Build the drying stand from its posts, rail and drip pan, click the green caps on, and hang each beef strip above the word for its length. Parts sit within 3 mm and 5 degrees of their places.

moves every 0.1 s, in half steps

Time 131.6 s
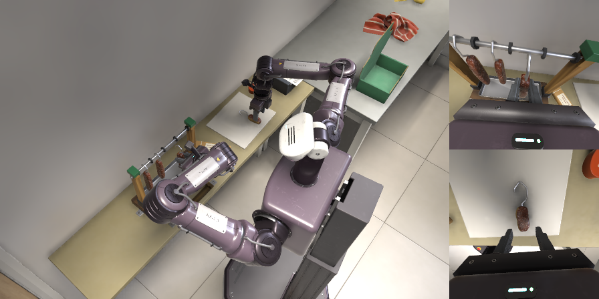C556 R547845528500600500556500583049e616762511 L465808447439559552563497577016e469727361

L474502512497502507500e497506503
L487502505
R501498496
L502496498500500500500
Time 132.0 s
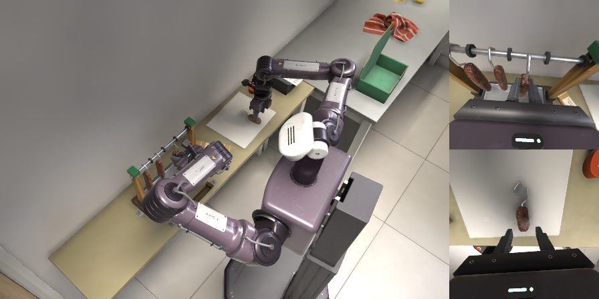C556 R546846528500600500556500583049e616763511 L461809449438558552564500577016e468728361

hold
hold
hold
R501512496500502500500 L493502508502500500500
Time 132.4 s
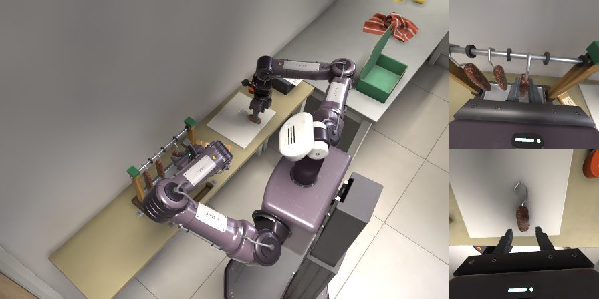C556 R546846528500600500556500583049e616763511 L461808450438558552564500577016e468728361

R503528495500504500500 L485504517
R503532497 L478502521
R502528498500502500497e495508503 L476502520e494508501
R502526498 L484510512
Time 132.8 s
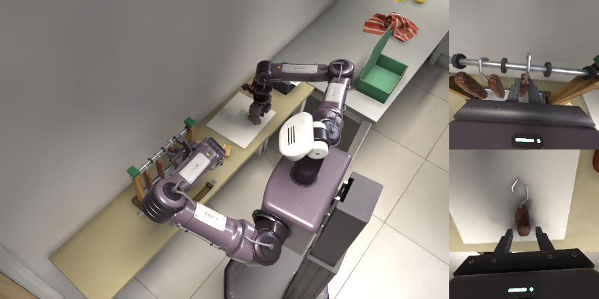C556 R547853528500600499558500582049e615764512 L456810454438558552564500577016e467730362

R503524495 L494518501
R501512496 L498522498
R502504498 L502522498
R500498498502500502497 L502512498
